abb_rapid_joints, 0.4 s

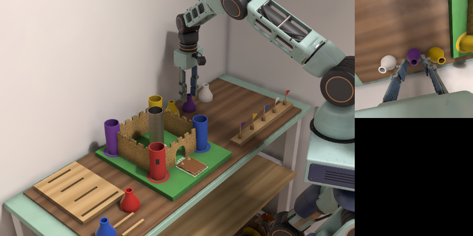R joints 18 59 -25 71 26 55 -23, 555 -329 78, 0 -1 -100, 41 91 -1, 44. Torso joints 359. Base. Camera 96 1203 986, 26 -80 -54, -95 -30 -2
MoveAbsJ [17.8,59.3,-25.3,70.8,26.3,55.2,-23.1], vmax, fine, tool0;
g_MoveTo 43.9;
Set_torso [359.1];
Set_base [0.0,0.0,0.0];

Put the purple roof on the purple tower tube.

MoveAbsJ [17.6,59.5,-25.4,70.9,26.3,54.8,-23.0], vmax, fine, tool0;
g_MoveTo 20.2;
